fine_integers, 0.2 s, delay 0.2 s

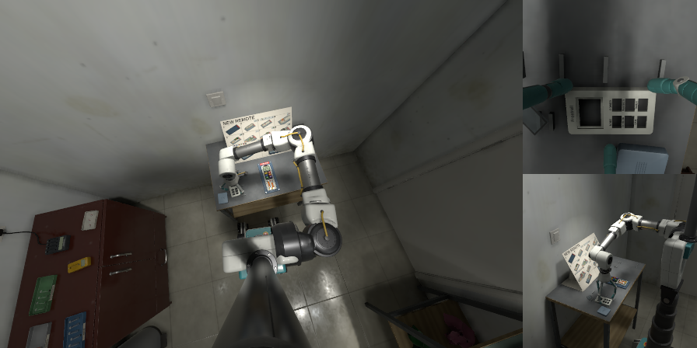R 382 108 28, 0 1 -100, -94 35 0, 92, tips 0 -53 200, 45 26 200, -45 26 200. Base. Camera 49 -11 1070, 36 -5 -93, -14 -99 0
38239,10768,2771,-17890,25749,47,9220,0,-5253,19968,4542,2641,19979,-4531,2635,19970,0,0,0

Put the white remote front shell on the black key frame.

38216,10751,1268,-17877,25735,42,9270,0,-5276,19968,4579,2652,19980,-4600,2631,19971,1,-1,1
